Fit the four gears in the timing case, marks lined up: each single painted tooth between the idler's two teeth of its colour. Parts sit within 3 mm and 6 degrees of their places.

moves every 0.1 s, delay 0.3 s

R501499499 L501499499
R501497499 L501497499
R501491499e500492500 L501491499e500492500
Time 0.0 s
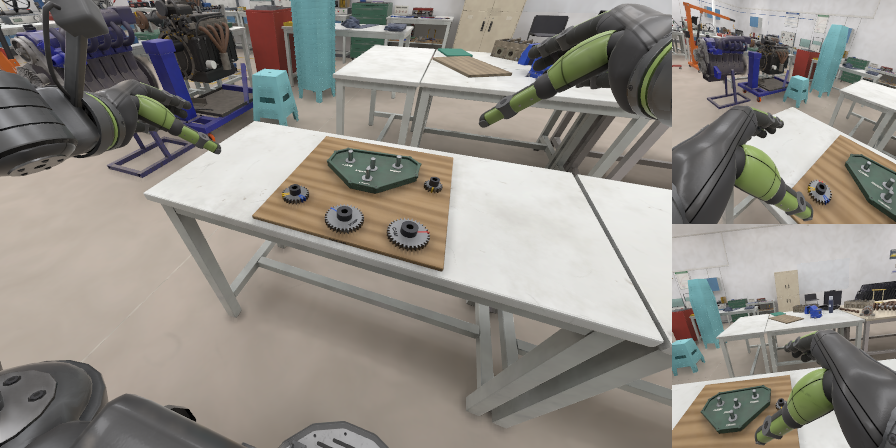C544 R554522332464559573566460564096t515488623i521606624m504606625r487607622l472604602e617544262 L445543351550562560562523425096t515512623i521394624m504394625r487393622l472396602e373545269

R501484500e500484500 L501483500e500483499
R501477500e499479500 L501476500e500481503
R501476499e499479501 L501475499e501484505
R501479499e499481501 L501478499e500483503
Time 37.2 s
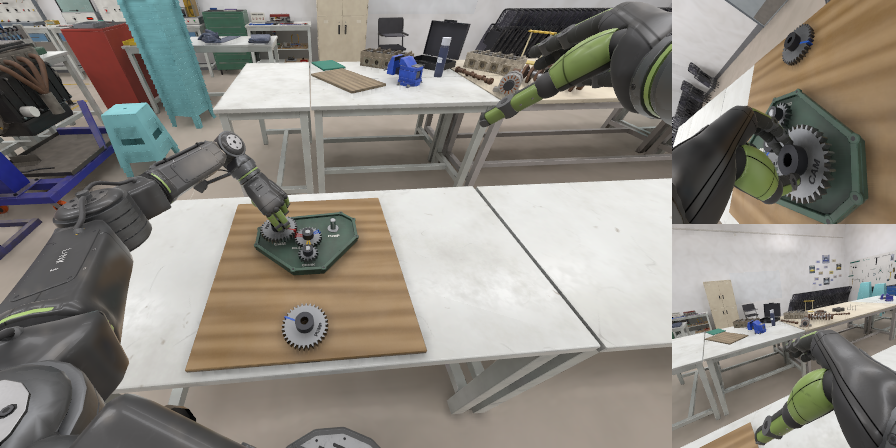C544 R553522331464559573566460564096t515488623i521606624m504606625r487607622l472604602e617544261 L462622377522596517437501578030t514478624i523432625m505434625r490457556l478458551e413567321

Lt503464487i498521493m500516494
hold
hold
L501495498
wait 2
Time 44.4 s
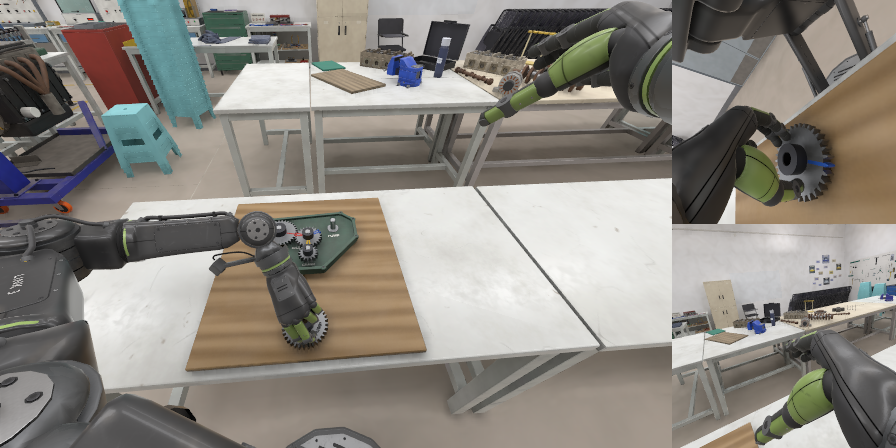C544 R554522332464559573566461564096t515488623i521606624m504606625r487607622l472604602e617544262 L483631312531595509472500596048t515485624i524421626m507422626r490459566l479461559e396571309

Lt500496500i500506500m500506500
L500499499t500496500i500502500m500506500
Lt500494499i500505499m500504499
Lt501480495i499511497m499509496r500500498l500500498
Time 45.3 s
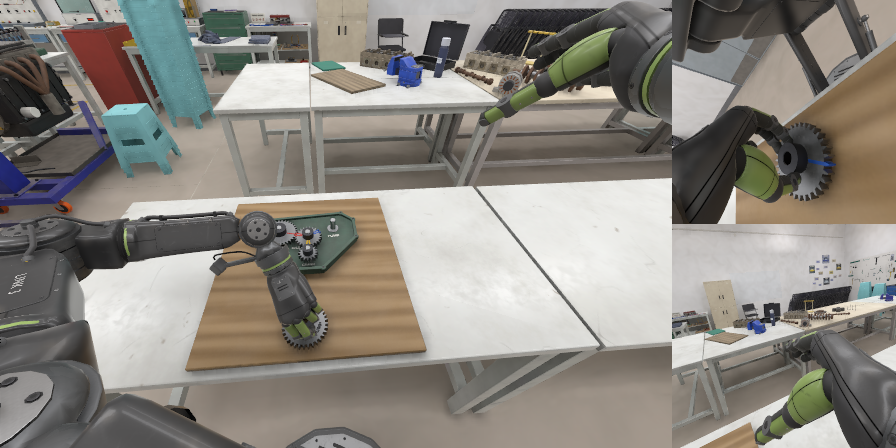C544 R554522332464559573566461564096t515488623i521606624m504606625r487607622l472604602e617544262 L484631312531595509472500596032t515477624i524429625m506432625r490460564l479461558e396571309

L500486500501498500500r500500497l500500498
L502475506500494500500
L504467515500489500500i497522493m499514493r500499497l500499498
L506466531500484500500t504473488i498522493m499511496r500499497l500499498e502489504
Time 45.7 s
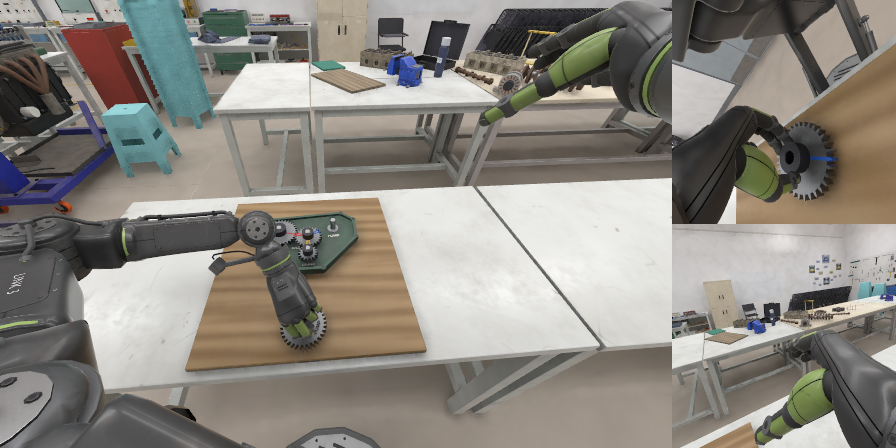C544 R554522331464559573566461564096t515488623i521606624m504606625r487607622l472604602e617544261 L484629312531595510471499596029t515476624i524429626m507435625r490460561l479461555e396570308

L510475546500481500500t501488495i499511497m499507498l500499498e507491509
L512485553500480499500t498515508i501495503m500495506r500501508l500501507e512495512
L508494535500487500500t498513508i501497503m501496506
L503497511t498510506i501499502m501497504
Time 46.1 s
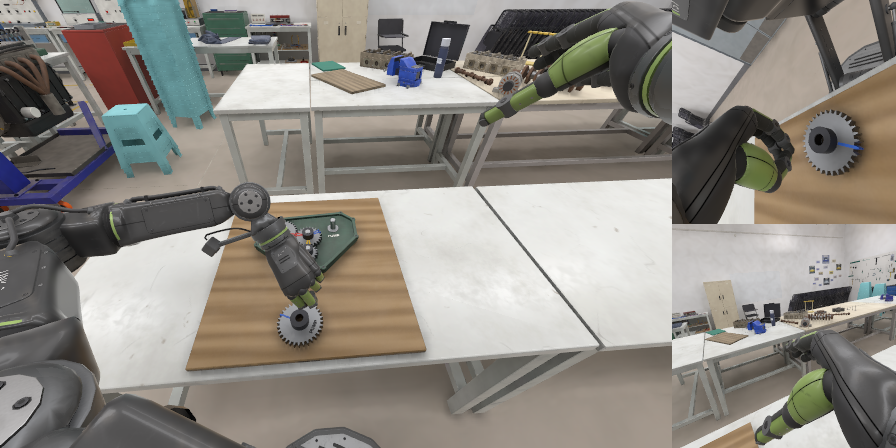C544 R553522332464559573566460564096t515488623i521606624m504606625r487607622l472604602e617544262 L486617323528595515454499589000t517450616i523444622m506449620r490459558l479460552e395567309

Lt499500502i500503501m501503501
L500499498500500500500t500499501i500501500m500499500
L497501491500504500500t500516500i500487500m500483500
L493504479500509500500t500526500i500479500m500477500
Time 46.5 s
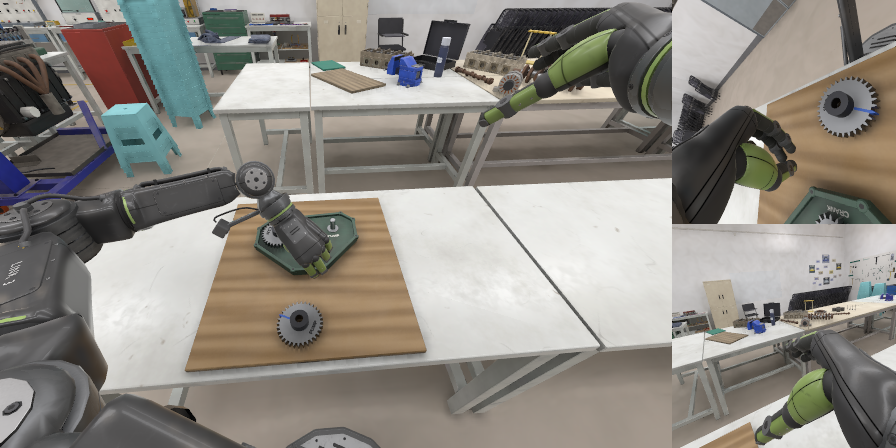C544 R553522331464559573566461564096t515488623i521606624m504606625r487607622l472604602e617544261 L488615335526595519441500581004t515462624i524441626m506446625r490460566l478461559e399565312

L488507465500515500500i500480500m500479500
L484509455500520500500m500487500
L486508458500519500500
L490506468500514500500
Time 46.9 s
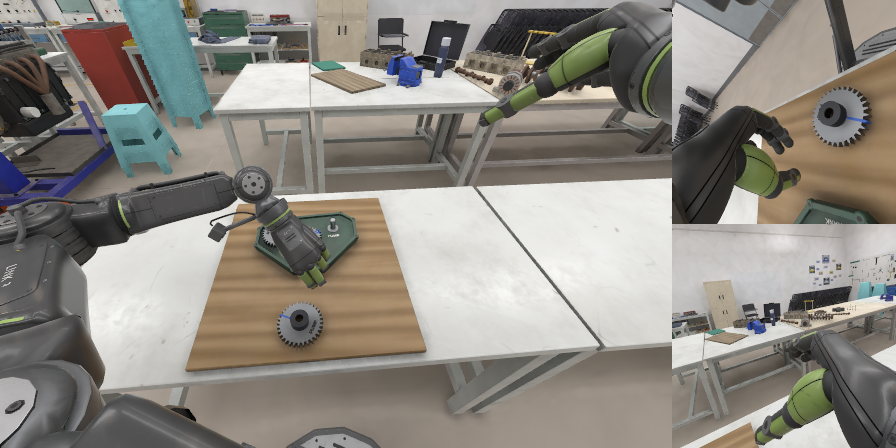C544 R553522331464559573566461564096t515488623i521606624m504606625r487607622l472604602e617544262 L486616329527595517449500586036t515479625i524427626m507429625r490460566l478461560e398566311

L494503482500508500500
R501500500 L498501493
hold
hold
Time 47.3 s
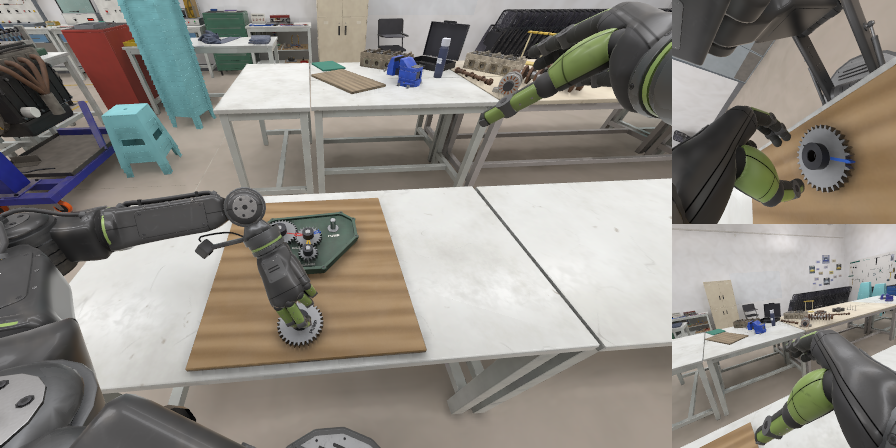C544 R554522332464559573566460564096t515488623i521606624m504606625r487607622l472604602e617544262 L481620314531594510471500596052t515487624i524420626m507420625r490460566l478461560e393567307

L500505499
L500511500
L500516500e503502502
L500517500
